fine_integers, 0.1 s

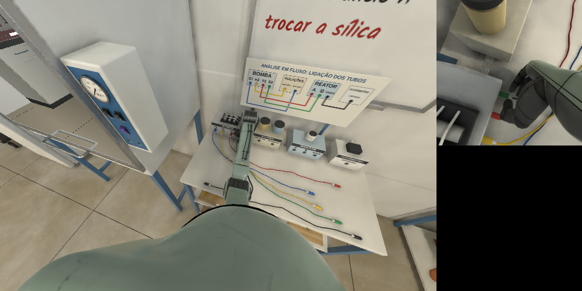R 725 113 43, 29 63 -72, -11 -73 -68, 10, tips 22 36 129, 23 77 130, 8 52 89, -14 48 80. Base. Camera 102 25 756, 58 21 -79, 34 -94 0
72502,11256,4309,-23839,2680,-3101,969,2231,3578,12856,2334,7717,13048,788,5197,8919,-1359,4847,7964,0,0,0

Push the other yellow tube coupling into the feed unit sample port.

69959,8542,5293,-23987,2956,-3930,1853,2231,2878,12956,2234,8417,13047,786,5209,8944,-1356,4829,7912,14,0,-1
